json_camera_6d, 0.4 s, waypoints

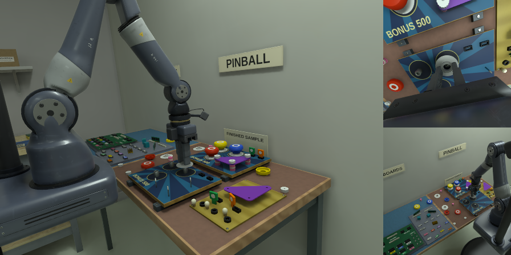R -25 106 756, 9 98 20, 58 12 -81, 25. Base. Camera 312, -9 -97 -21
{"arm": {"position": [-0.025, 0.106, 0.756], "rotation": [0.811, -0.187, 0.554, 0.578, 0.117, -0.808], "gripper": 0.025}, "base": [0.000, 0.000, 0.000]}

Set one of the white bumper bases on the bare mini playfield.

{"arm": {"position": [-0.024, 0.109, 0.756], "rotation": [0.811, -0.186, 0.554, 0.578, 0.119, -0.807], "gripper": 0.000}, "base": [0.000, 0.000, 0.000]}
